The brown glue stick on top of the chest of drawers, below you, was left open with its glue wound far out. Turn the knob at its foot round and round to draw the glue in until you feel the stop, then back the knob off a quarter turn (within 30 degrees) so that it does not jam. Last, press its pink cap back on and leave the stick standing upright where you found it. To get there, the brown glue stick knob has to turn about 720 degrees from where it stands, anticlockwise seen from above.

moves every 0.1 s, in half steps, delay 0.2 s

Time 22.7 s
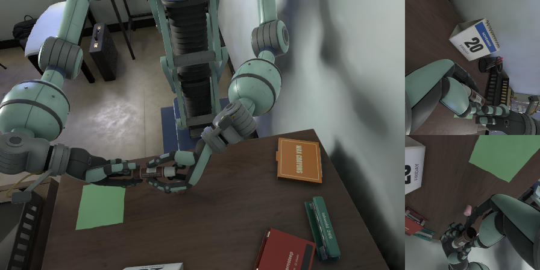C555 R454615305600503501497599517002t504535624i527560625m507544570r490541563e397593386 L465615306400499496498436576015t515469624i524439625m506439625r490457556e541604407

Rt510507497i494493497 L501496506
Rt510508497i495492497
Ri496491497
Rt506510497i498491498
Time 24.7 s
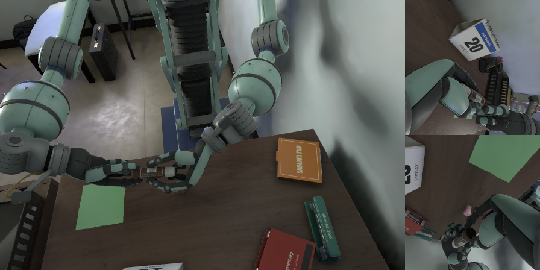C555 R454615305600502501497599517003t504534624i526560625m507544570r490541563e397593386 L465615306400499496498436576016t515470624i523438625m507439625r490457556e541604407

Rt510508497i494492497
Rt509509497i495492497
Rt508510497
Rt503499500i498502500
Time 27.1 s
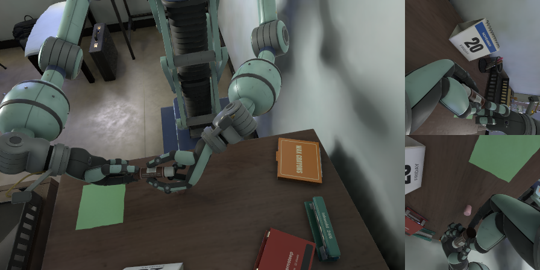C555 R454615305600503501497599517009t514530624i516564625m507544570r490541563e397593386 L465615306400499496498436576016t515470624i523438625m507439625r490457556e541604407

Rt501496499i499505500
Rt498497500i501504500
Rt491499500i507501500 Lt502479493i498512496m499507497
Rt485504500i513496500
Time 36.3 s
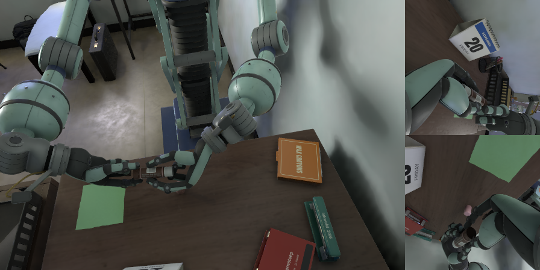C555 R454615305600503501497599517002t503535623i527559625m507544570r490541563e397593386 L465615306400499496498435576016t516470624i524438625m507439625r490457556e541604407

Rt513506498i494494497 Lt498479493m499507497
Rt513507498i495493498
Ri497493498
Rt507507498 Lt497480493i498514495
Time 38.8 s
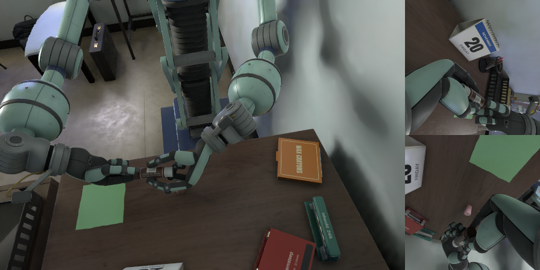C555 R454615305600503501497599514008t515531624i516564625m507543571r490540563e396595388 L465615306400499496498434575015t513469624i524439625m506438625r490457556e541603407

R498496502443500498500t502522492i503479492m500500497r500500497 L501494506526502501500
R496498504441500499500t502521493i503481493m500500497r500501497 L501494506528502501500e488452467
R496500504439500499500t502520494i503482494m500500497r500501497 L501496506526502501500
R498498502439500499500t502519494m500500497 L503494506526500501500e482452470
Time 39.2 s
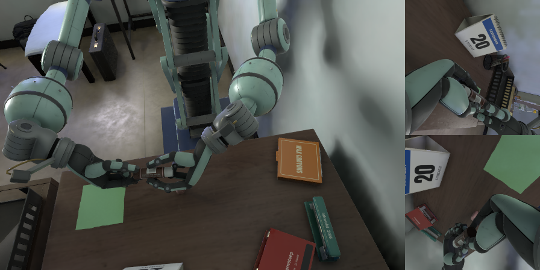C555 R454615305600503501497597477008t515531624i515564625m507544567r490540559e390603396 L465615306400499497499422563016t514469624i524438625m506439625r490457556e541598403

R498498502439500499500t502518494i503483494m500501498r500501498 L501494508526500501500
R498498504443500498500t502517495i503484495m500501498 L503494508526502499500e474446469
R498498504454500499500m500501499r500501499 L501496508522502500500e473448471
R498498502466500500500r500501499 L503494506514500500500e473458477
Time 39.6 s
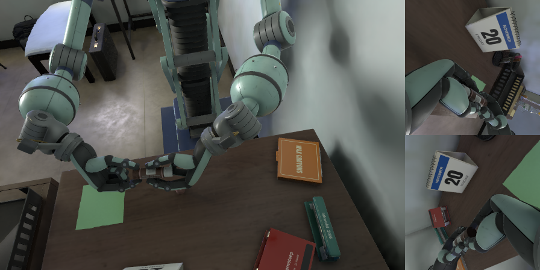C555 R454615305600503501498577436008t515531624i515564625m507544564r490542556e388611405 L465614306400498497501411546016t514469624i524438625m506439625r490457556e541591399

R498498502482500498500t502516495i502485495
R500498504494502499500 L503496508502500500500
L503496510
R498498504500500500500
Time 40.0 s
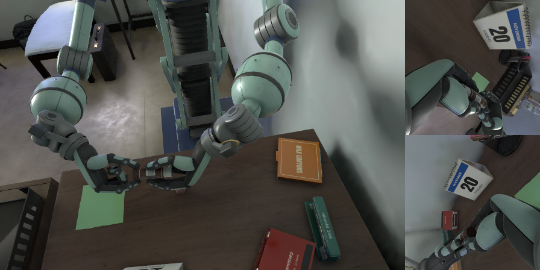C555 R454615305600503501499562421009t516531624i516564625m507545563r490543555e389614408 L465614305400498498501407538016t515469624i524438625m506439625r490457556e541588398

hold
Rt502515496i502486496
Rt501507498i501494498
R498496502t500499500i500501500
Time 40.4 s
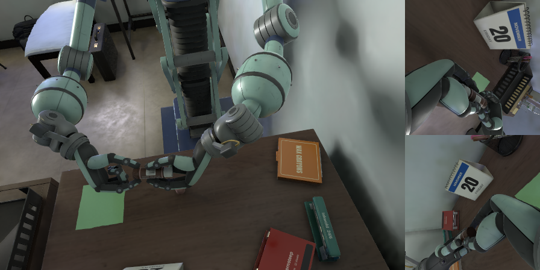C555 R454615305600503500498561421009t516531624i516564625m507545563r490543555e389614408 L465614305400498498501407537016t515469624i524438625m506439625r490457556e541588398

hold
hold
Rt500499500i500501500
Rt500498500i500502500 Lt504480493
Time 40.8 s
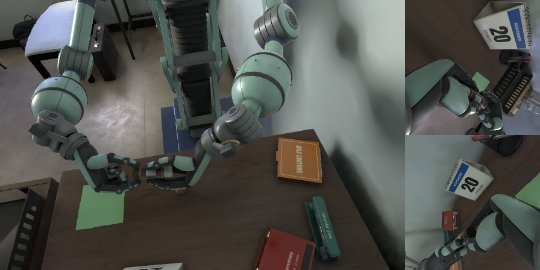C555 R454615305600503500498562421012t516529624i516566625m507545563r490543555e389614408 L465614305400498498501407537016t515469624i524438625m506439625r490457556e541588398

Rt500496500i500504500
Ri500503500m500500501r500500501
Rt500497500m500499505r500498505
Rm500500506r500498507
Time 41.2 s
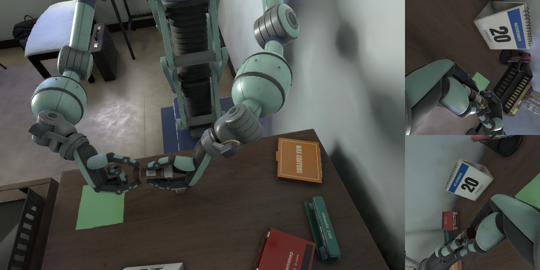C555 R454615305600503500498562421016t515526624i516569625m507545563r490543555e389614408 L465614305400498498501407537016t516469624i524438626m506439625r490457556e541588398

R490498503m500500506r500498506 L509496509
R478498504m499500506r500499505 L519498510
R472496505r500500504 L527498509494506485500
R473496507 L529494511484516464500t501480493m500508496
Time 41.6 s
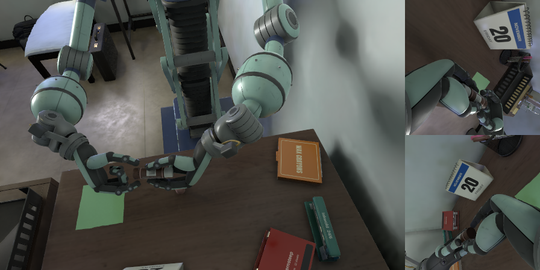C555 R452615305600503500498561421018t515524624i516570625m507544570r490540563e388614408 L466615306400498498501407537016t516469624i524438626m506439625r490457556e542589398

R475496507502498500500m500500502 L531492511478522450500
R475494509502496500500 L533496510478524444500
R477494509504494500500 L534498512477524442500
R479494510506492497500 L534502514477524442500
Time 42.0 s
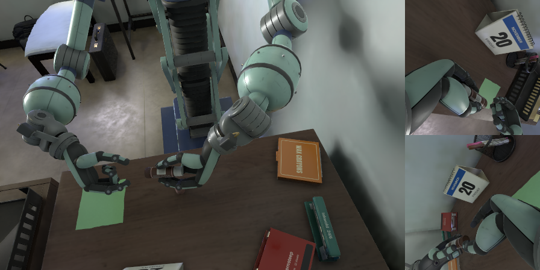C555 R447614306600503501499562422018t515524624i516570625m506544574r490541566e385613409 L473616307404526509481415549016t516469624i524438626m507439625r490457556e545581395

R481492510506492497500 L532506514475524442500
R481492510506492499500 L532508513475524442500e480460486
R483490512506492499500 L532510513478524444500e479466488
R485492514506492499500 L530512513478524444500e477474491
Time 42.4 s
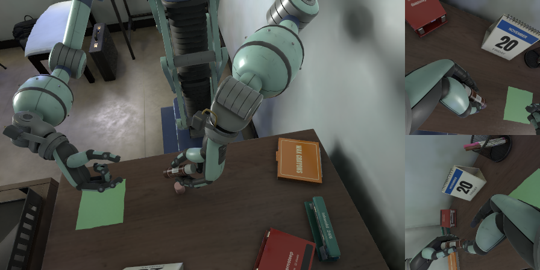C555 R442613308600501507504566425018t515524624i516570625m506544574r490541566e383610407 L481619309427567516459439568016t516469624i524438626m507439625r490457556e548573393

R488494515506492499500 L528518515477526442500e477484495
R488490515506492499500 L526520515477526442500e475488495
R488490517506494499500 L522522516478524444500e473492495
R490490519 L520522516478524446500e471494493
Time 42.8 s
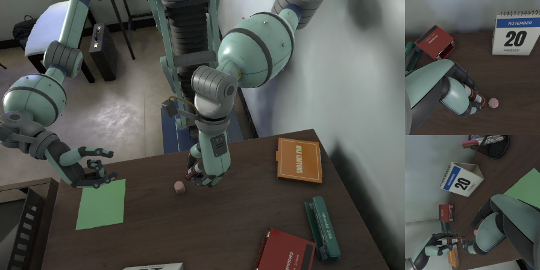C555 R439612310599501513509569428018t515524624i516570625m506544574r490541566e382608407 L489624310465593512454472584016t516469624i524438626m507439625r490457556e548568392

R492490521 L524530515483518458500
R493488523 L530538515491510477500
R496492519 L527540511497504490500
L521536510t500480493
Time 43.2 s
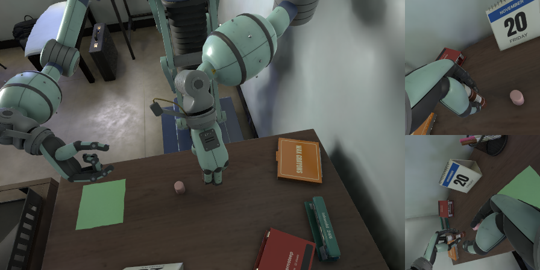C555 R437610314599500515511571430018t515524624i516570625m506544574r490541566e379609409 L496631312501600501462500592016t516469624i524438626m507439625r490457556e548567392

L513528507
R498498502 L505518506
L499510506
L499504506
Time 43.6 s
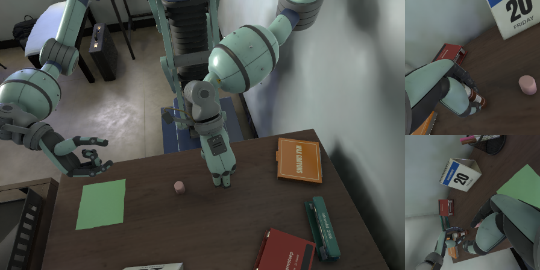C555 R437610315599500515511571430018t515524624i516570625m506544574r490541566e378609410 L500638313503600500463501593016t515469624i523438625m507439625r490457556e550571393

hold
hold
hold
L500498504500500500500
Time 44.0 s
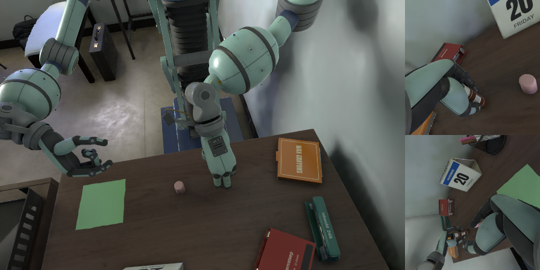C555 R437609315599500515511571430018t515524624i516570625m506544574r490541566e378609410 L500638313503600500463502593016t514469624i523438625m507439625r490457556e550571393

hold
hold
hold
hold
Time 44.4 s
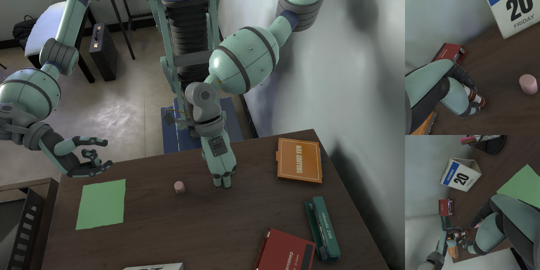C555 R437609315599500515511571430018t515524624i516570625m506544574r490541566e378609410 L500638313503600500463502593016t514469624i523438625m507439625r490457556e550571393

L500498504
hold
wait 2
L499502506500502500500t502488496i499508497m500505498
L499504506500504500500t500498500i500501500m500501500
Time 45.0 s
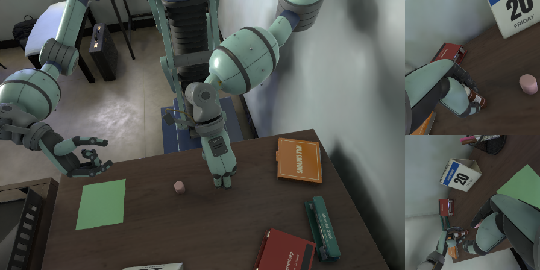C555 R437609315599500515511571430018t515524624i516570625m506544574r490541566e378609410 L500638313503600500463501593016t514469624i523438625m507439625r490457556e550571393

L499504506500504500500t500501500i500499500m500499500
L499504506500504500500
L498504504502506500500i499499500m500499500
L498500504500506500500t500501500i500499500m500499500
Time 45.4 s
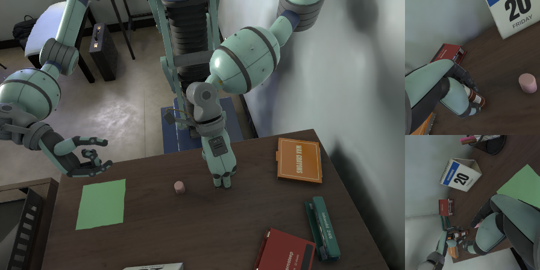C555 R437609315599500515511571430018t515524624i516570625m506544574r490541566e378609410 L500638313503600499465502594019t514471625i524437626m507437625r490457556e551571393

L498498504500504502500t500504500i500496500m500496500
L500498504500504500500t501508500i500492500m500491500r500502504
L500496504500504500500i500492500r500503506
L500494504500504500500r500503507
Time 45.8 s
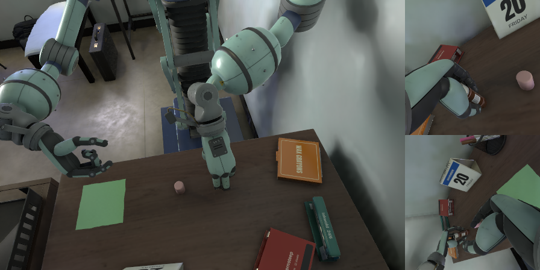C555 R437610315599500515511571430018t515524624i516570625m506544574r490541566e378609410 L500639313503600500469501595025t514474624i524434626m507434625r490457556e551571393

L500482504t500501500r500501505
L498464504500502500500r500500504
L494436503
L486416500500504500500
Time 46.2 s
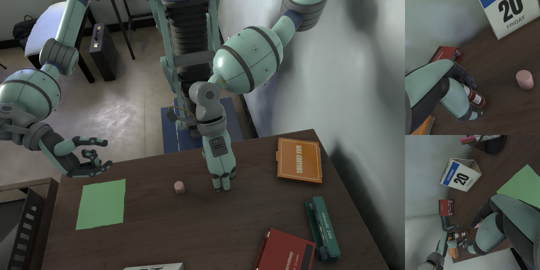C555 R437610315599500515511571430018t515524624i516570625m506544574r490541566e378609410 L500636313503600500471501596037t515479624i524427626m507428625r490460564e553569393

L459416497500520502500e475464489
L433438494500540504500e460474486
L414478488500548504500e440500489
L412518488500546504500e429522492
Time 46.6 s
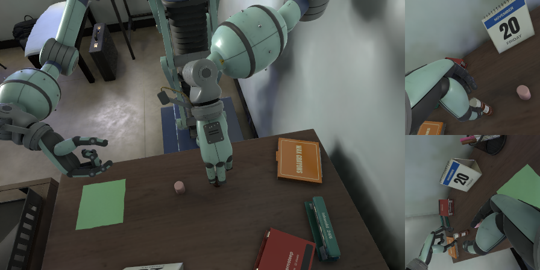C555 R437609315599500515511571430018t515524624i516570625m506544574r490541566e379608410 L494620312502600500482501598037t515479624i524427626m507428625r490460566e551561391

L431546494500536504500
L457556497500522502500
L478548502500510500500
L493530507
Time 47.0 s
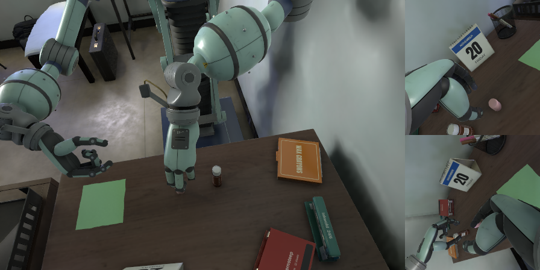C555 R437610315599500515511571430018t515524624i516570625m506544574r490541566e378609410 L477625308500600501512499599037t515479624i524427626m507428625r490460566e540566391

L499514506
hold
hold
hold
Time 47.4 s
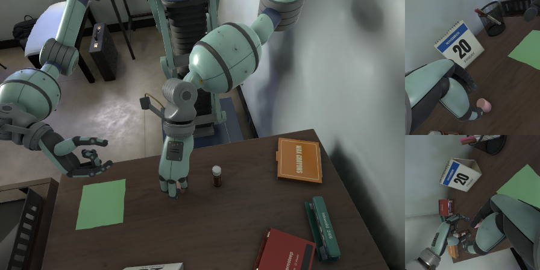C555 R437609315599500515511571430018t515524624i516570625m506544574r490541566e378609410 L475632308500600501515499599037t515479624i524427626m507428625r490460566e538569391

L503510506
L503524508
L503536508
L501540508
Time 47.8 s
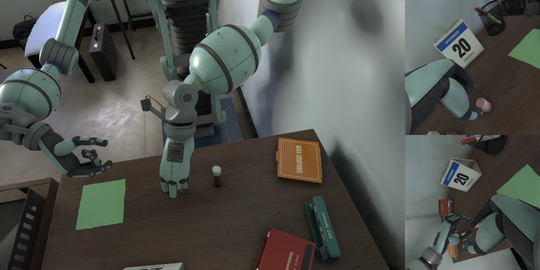C555 R437609315599500515511571430018t515524624i516570625m506544574r490541566e378609410 L475634308500600501515499599037t515479624i524427626m507428625r490460566e538570391

L501532508498502500500
L501522506
L501508506
hold
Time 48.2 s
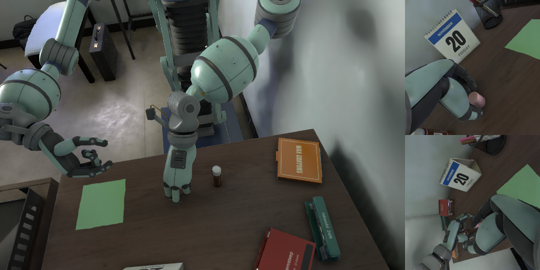C555 R437610315599500515511571430018t515524624i516570625m506544574r490541566e378609410 L476642308500600500515500599037t515479624i524427626m507428625r490460566e537575392

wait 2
Lt500496500i500504500m500503500
Lt500493500i500508500m500507500
Lt500490500i500510500m500509500
Lt500489500i500506500m500510500
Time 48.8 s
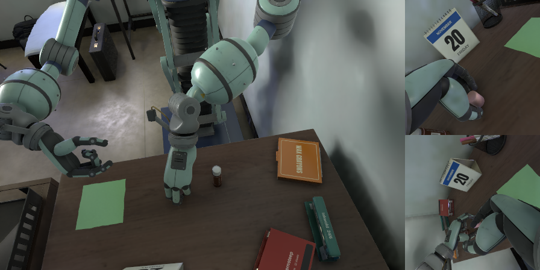C555 R437610315599500515511571430018t515524624i516570625m506544574r490541566e378609410 L476642308500600500515500599033t515477624i524429626m507429625r490460566e537575392

Lt500496500i500506500m500505500
Lt500497499i500504499m500501499
Lt501489496i499507497m499504497r500500498
Lt502482494i498508497m499507497r500500497
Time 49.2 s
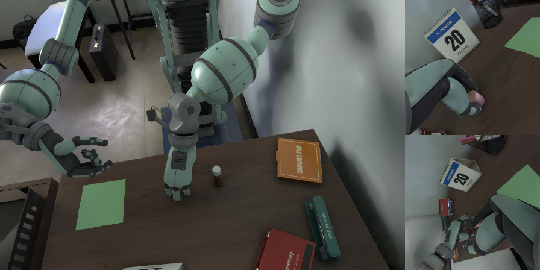C555 R437609315599500515511571430018t515524624i516570625m506544574r490541566e378609410 L476642308500600500515500599019t515471625i524437626m507437626r490460566e537575392

L501498506t502480493i498509497m499508497r500500497
Li498511497r500500497
Lm500508497r500500497
Li498512496r500500497
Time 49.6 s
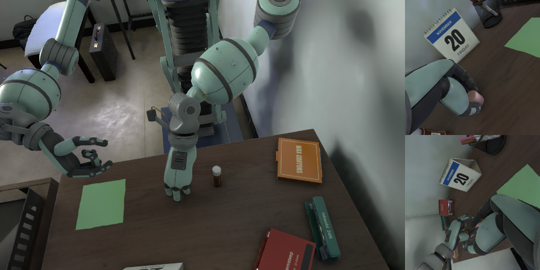C555 R437610315599500515511571430018t515524624i516570625m506544574r490541566e378609410 L476642308500600500515500599017t515469624i524437626m506438625r490460563e537575392

Lt502482494m500509497r500499497
L501492506t502481494i498513496r500499497
L501480506m500509496
L503462506500498498500t502480493r500499498
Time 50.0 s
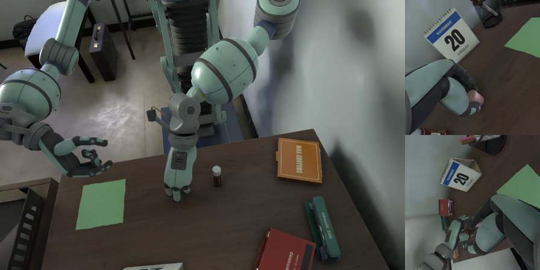C555 R437610315599500515511571430018t515524624i516570625m506544574r490541566e378609410 L476642308500600500515500599016t515469624i524437626m506438625r490459559e537575392

L507444509498494496500e495472493
L511436511495490493500e499462492
L515440512492482487500
L518450514490476483500
